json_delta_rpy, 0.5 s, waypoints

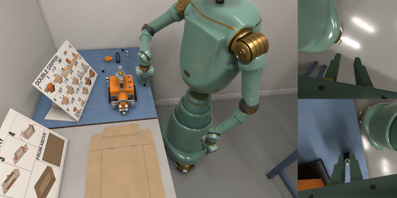R 341 -174 828, 0 0 -100, -95 30 0, 11. L 74 282 483, 0 0 -100, 2 100 0, 30. Base. Camera 729 688 1638, -31 -63 -71, -91 41 3

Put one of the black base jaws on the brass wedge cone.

{"right": {"position": {"x": 15.8, "y": -0.3, "z": 87.6}, "rotation": {"roll": 0.2, "pitch": -0.4, "yaw": -8.1}, "grip": 0.00}, "left": {"position": {"x": 0.1, "y": 0.0, "z": 0.1}}, "base": {"forward": -0.1, "left": 0.2, "turn_left": 0.0}}
